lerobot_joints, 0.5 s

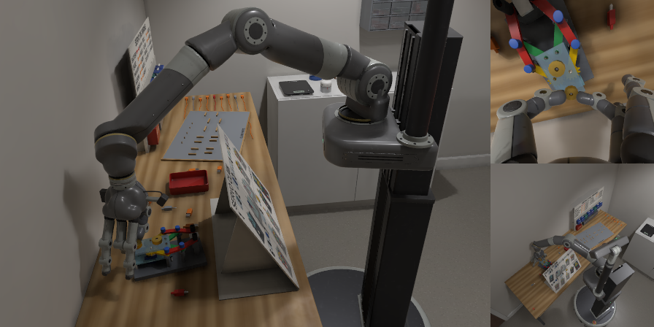R joints -28 58 12 68 -28 64 -62, 629 401 938, 0 3 -100, 8 100 3, 16, tips 0 -22 158, 30 97 176, 0 17 160, -30 95 176. Torso joints 849. Base. Camera 222 1142 1611, 14 -86 -50, -99 -14 -4
{"j1.pos": -27.9, "j2.pos": 58.2, "j3.pos": 12.0, "j4.pos": 67.6, "j5.pos": -28.1, "j6.pos": 63.7, "j7.pos": -62.4, "grip.pos": 11, "thumb_x.pos": 0.0, "thumb_y.pos": -22.3, "thumb_z.pos": 158.0, "index_x.pos": 30.3, "index_y.pos": 97.0, "index_z.pos": 175.8, "middle_x.pos": 0.0, "middle_y.pos": 17.1, "middle_z.pos": 160.3, "ring_x.pos": -30.3, "ring_y.pos": 95.0, "ring_z.pos": 175.6, "t1.pos": 849.1, "forward.pos": 0.0, "left.pos": 0.0, "turn_left.pos": 0.0}

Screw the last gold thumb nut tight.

{"j1.pos": -25.6, "j2.pos": 59.2, "j3.pos": 16.3, "j4.pos": 66.7, "j5.pos": -32.8, "j6.pos": 65.4, "j7.pos": -82.4, "grip.pos": 17, "thumb_x.pos": 0.0, "thumb_y.pos": -27.9, "thumb_z.pos": 157.8, "index_x.pos": 30.3, "index_y.pos": 97.3, "index_z.pos": 175.7, "middle_x.pos": 0.0, "middle_y.pos": 22.5, "middle_z.pos": 160.1, "ring_x.pos": -30.3, "ring_y.pos": 94.6, "ring_z.pos": 175.8, "t1.pos": 849.0, "forward.pos": 0.0, "left.pos": 0.0, "turn_left.pos": 0.0}
